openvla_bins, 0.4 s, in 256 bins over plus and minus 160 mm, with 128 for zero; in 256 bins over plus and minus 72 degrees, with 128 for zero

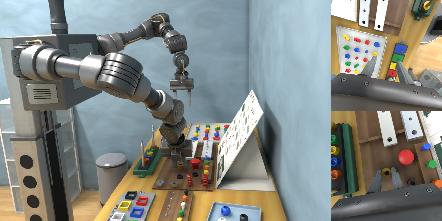R 54 205 1189, 14 72 68, 98 -2 -18, 25. L 83 -32 1514, 6 97 23, -98 1 18, 54. Base. Camera 502, -6 -97 -23

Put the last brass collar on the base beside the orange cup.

96 79 118 128 128 128 0 128 128 128 128 128 128 124 128 128 128
